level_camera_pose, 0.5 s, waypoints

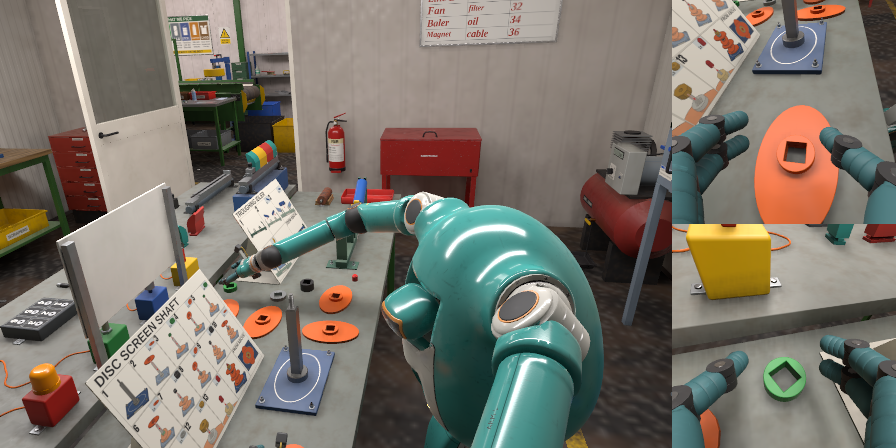R -395 736 1350, -74 50 45, 45 -14 88, 61, tips 0 -39 146, 12 38 146, -12 38 146. L -131 715 593, -10 51 85, 98 20 0, 60, tips 0 39 145, 12 -38 147, -12 -38 147. Base. Camera 1580, -1 38 92, 100 4 0
R401684588426550545545486588061t500500500i500500500m500500500 L467679398490551585598520500060t500500500i500500500m500500500 B500500500

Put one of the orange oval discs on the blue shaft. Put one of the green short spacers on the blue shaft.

R401685588426550545545486588061i500501500m500501500 L467685399489550586599515504061
